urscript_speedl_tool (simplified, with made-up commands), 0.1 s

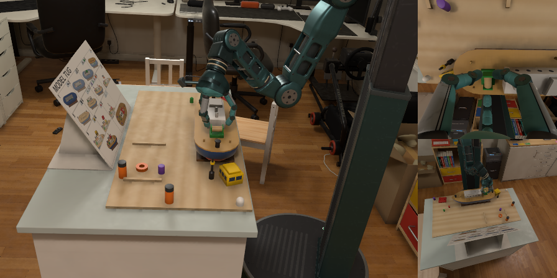R 39 582 1104, -1 100 -3, 47 3 88, 46, tips 0 -20 152, 17 10 152, -47 27 153. Base. Camera 716, 3 51 86, 100 -6 0

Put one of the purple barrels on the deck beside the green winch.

speedl(in_tool([-0.002, 0.001, -0.010, 0.00, 0.00, 0.00]), a=5)
rq_move(170)
set_thumb([0.000, -0.047, -0.001])
set_index([0.038, 0.020, 0.004])
set_middle([0.025, -0.013, 0.000])
set_base([0.000, 0.000, 0.00])
